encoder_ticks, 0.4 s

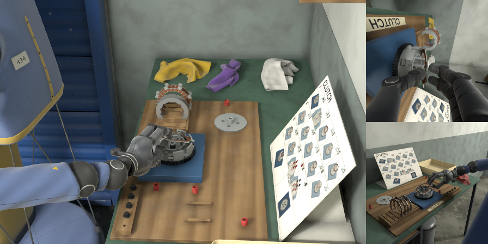R joints 89 74 -109 124 -4 25 70, 645 -153 923, 20 95 -23, 4 22 97, 5, tips 0 -14 176, 15 13 178, -15 14 178. Torso joints 556. Base. Camera 1049 -1318 1805, -23 80 -56, 96 26 -3
3057,2894,812,3463,1999,2334,2842,5,0,-14,176,15,13,178,-15,14,178,556,0,0,2048

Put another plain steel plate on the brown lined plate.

3156,2876,836,3487,1766,2268,2873,10,0,-17,176,15,16,178,-15,16,178,556,0,0,2048
